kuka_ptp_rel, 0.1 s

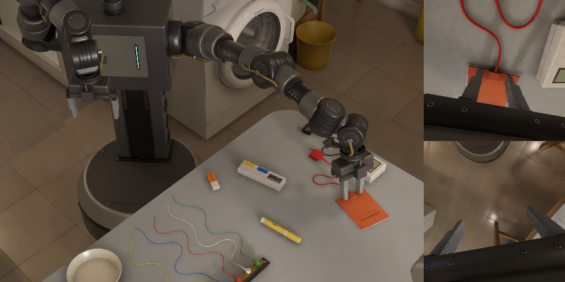R joints 154 -9 -134 92 -27 61 -158, 456 15 174, 0 0 -100, 0 100 0, 110. L joints -65 138 -1 30 -35 64 138, 573 754 21, 16 10 -98, -54 84 0, 40. Torso joints 503. Camera 1789 487 1402, -71 -7 -70, -8 100 -2

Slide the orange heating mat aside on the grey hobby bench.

R: PTP_REL {A1 0.06, A2 0.00, A3 0.03, A4 0.00, A5 -0.01, A6 0.03, A7 0.02}
L: PTP_REL {A1 0.35, A2 -0.12, A3 0.03, A4 0.60, A5 -0.09, A6 -0.45, A7 -0.08}
